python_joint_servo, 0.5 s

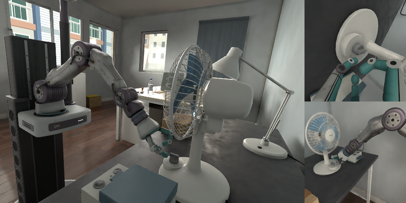R joints -5 49 86 0 18, 648 50 65, 70 6 -71, 70 -25 67, 8, tips 0 0 124, 14 8 91, -14 8 91. Torso joints 490. Camera 833 -365 326, -50 84 -20, 85 52 7
arm.servo_j([-0.084, 0.854, 1.493, 0.009, 0.309])
arm.gripper.move(0.008)
arm.move_thumb(0.000, 0.000, 0.124)
arm.move_index(0.014, 0.008, 0.091)
arm.move_middle(-0.014, 0.008, 0.091)
torso.move(0.490)

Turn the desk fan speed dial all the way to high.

arm.servo_j([-0.101, 0.873, 1.460, 0.016, 0.312])
